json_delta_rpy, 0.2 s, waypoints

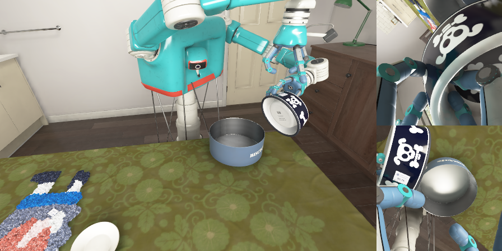R 521 -148 1051, -5 -5 -100, -66 -75 7, 40, tips 0 -28 112, 94 0 110, 0 25 111, -95 0 110. L 490 -63 935, -37 -88 -29, 8 28 -96, 31, tips 0 18 120, 27 0 123, 0 -26 124, -22 0 122. Camera 693 -745 1235, -58 63 -52, 76 65 -7

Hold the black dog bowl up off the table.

{"right": {"position": {"x": 6.9, "y": 37.0, "z": -18.8}, "rotation": {"roll": 0.6, "pitch": -1.6, "yaw": 14.9}, "grip": 0.26, "thumb": {"thumb_x": 0.0, "thumb_y": 3.0, "thumb_z": -0.2}, "index": {"index_x": 1.7, "index_y": 0.0, "index_z": -1.6}, "middle": {"middle_x": 0.0, "middle_y": -1.3, "middle_z": 0.8}, "ring": {"ring_x": -1.2, "ring_y": 0.0, "ring_z": -0.9}}, "left": {"position": {"x": 5.4, "y": -3.9, "z": -10.5}, "rotation": {"roll": -0.7, "pitch": 0.8, "yaw": 1.5}, "grip": 0.13, "thumb": {"thumb_x": 0.0, "thumb_y": -17.8, "thumb_z": -10.8}, "index": {"index_x": -36.9, "index_y": 0.0, "index_z": -22.9}, "middle": {"middle_x": 0.0, "middle_y": 37.8, "middle_z": -25.1}, "ring": {"ring_x": 33.2, "ring_y": 0.0, "ring_z": -23.2}}}
